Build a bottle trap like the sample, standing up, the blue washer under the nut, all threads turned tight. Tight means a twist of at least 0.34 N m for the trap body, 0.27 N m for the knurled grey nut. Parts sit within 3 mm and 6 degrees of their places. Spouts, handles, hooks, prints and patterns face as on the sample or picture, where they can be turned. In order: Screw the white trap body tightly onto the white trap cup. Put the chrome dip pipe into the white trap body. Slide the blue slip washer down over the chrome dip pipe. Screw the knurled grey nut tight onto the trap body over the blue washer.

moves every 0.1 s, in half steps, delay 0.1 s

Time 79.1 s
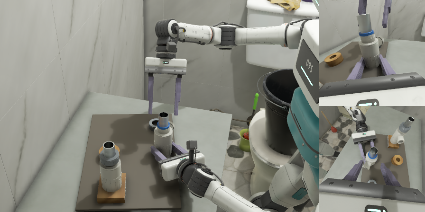C535 R499684490497586449400497501069e558651567 L499709478463531587592500539053e578679367

R486552558535488501500
R486554552533488501500
R487552546533488501500
R489548539535488501500
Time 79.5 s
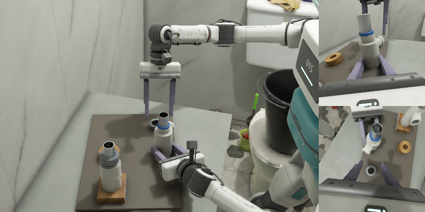C535 R496694501499595469400497492069e556649565 L499709478463531587592500539053e578679367

R492540531535488501500
R496534524533490501500
R498526516531490502500
R500512508520494501500
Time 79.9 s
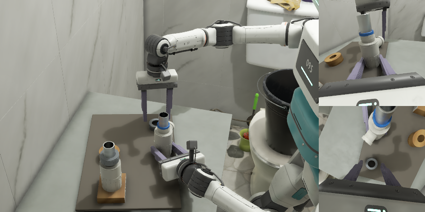C535 R495703507501600494402500483069e553647559 L499709478463531587592500539053e578679367

R499504502
hold
hold
R500520500
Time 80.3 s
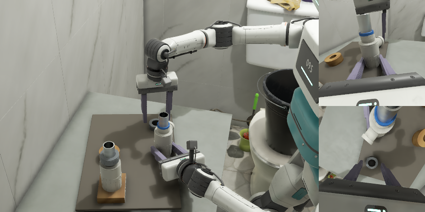C535 R495704508500600500402500481069e551646556 L499709478463531587592500539053e578679367

R499536502
R499536502
R500526500500498500474
hold
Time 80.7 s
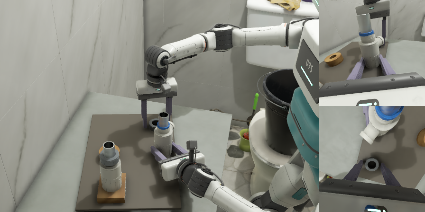C535 R495711508500600500402500480069e552649556 L499709478463531587592500539053e578679367

R501504498
hold
hold
hold
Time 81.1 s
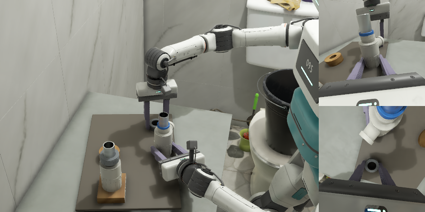C535 R495711508500600500402500480050e552649555 L499709478463531587592500539053e578680367

hold
R500500500500500500492
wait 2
R500478500499486504500
R500454500500472506500
R500436500500466506500
R499426496501466504500
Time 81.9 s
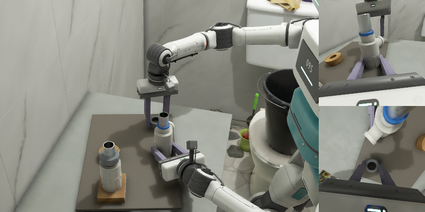C535 R495705508497600500406497467050e552645558 L499709478463531587592500539053e578680367

R500420492501466504500e494468498
R500418484501466504500
R503420474501466504500
R506422464500466506500e492452485
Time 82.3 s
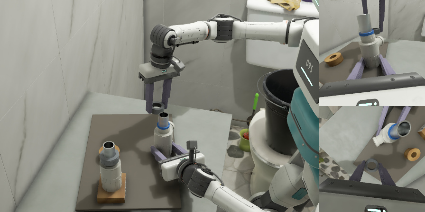C535 R495687505493600499418494443050e551637557 L499709478463531587592500539053e578680367

R509432451500466506500e492448477 Le500500500
R511444439501466504500e491458466
R511456428501466504500
R512466427500466506500
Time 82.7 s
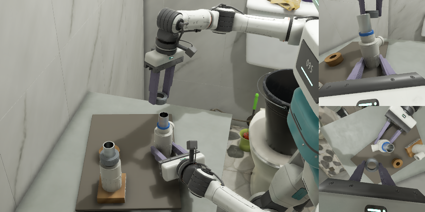C535 R497674495490599498433491426050e549629552 L499709478463531587592500539053e578680367

R513480431500466506500
R511492439500468506500
R507504452498468506500
R505508466498468506500
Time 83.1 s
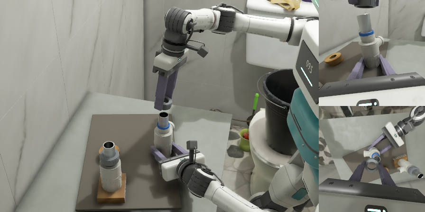C535 R499669479486599495458489410050e547626542 L499709478463531587592500539053e578680367

R503506482499480502500
hold
R500500500500500500500
hold
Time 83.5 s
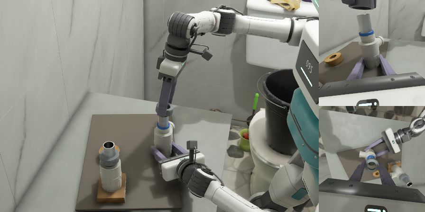C535 R500670475485599493469488405050e547627542 L499709478463531587592500539053e578680367

R499502502
R498516499502500501500
R498528499
R498528499
